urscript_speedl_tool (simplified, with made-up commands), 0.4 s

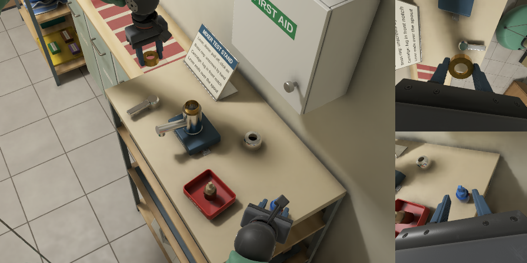R 184 1011 531, 35 59 72, 90 0 -44, 47. L -150 884 959, 0 100 0, -87 0 -49, 48. Base. Camera 1090, -1 79 61, 100 1 0

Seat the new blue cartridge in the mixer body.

right: speedl(in_tool([0.000, 0.000, 0.087, 0.01, -0.01, 0.00]), a=5)
right: rq_move(147)
left: speedl(in_tool([0.000, 0.000, 0.000, 0.00, 0.00, 0.00]), a=5)
left: rq_move(167)
set_base([0.000, 0.000, 0.000])
